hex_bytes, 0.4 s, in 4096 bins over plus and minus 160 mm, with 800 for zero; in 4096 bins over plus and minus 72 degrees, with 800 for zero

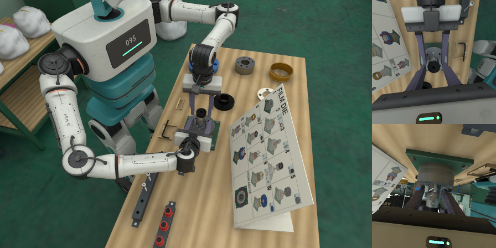R 41 741 584, 24 39 89, -97 0 26, 60. L 41 681 588, 0 100 0, -99 0 15, 54. Base. Camera 824, -2 79 61, 100 3 0

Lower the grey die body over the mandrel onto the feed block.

83D8B358080688780187D7BA82B61480080080094E800800800
